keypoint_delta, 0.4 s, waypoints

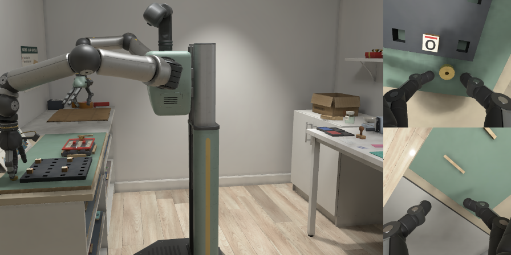R -584 265 2100, 1 100 1, -61 1 -79, 48, tips 0 -33 145, 23 103 129, 0 32 146, -23 103 129. L -624 406 1321, 1 100 -1, 24 -1 -97, 38, tips 0 29 145, 23 -103 129, 0 -27 146, -23 -102 129. Base. Camera 454, 0 19 98, 100 0 0

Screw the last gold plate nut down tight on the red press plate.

R500500500503500504497500497t500499500i500500500m500501500r500500500 L499515501500499504502499495t500499501i500500500m500501501r500500500 B500500500
